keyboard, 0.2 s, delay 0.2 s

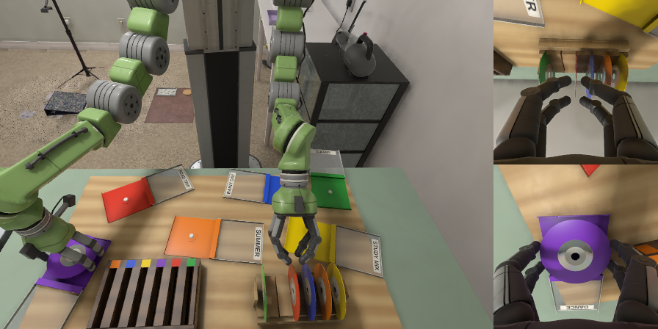R -402 625 249, 0 100 0, 98 0 -18, 103, tips 19 -60 147, 18 59 147, -18 59 147, -18 -60 147. L 121 538 222, 3 70 -71, 100 0 4, 13, tips 18 15 146, 18 -14 146, -18 -15 146, -18 14 146. Base. Camera 662, 3 75 67, 100 -4 0

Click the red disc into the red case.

R> f5 x15 L> f6 s5 x1
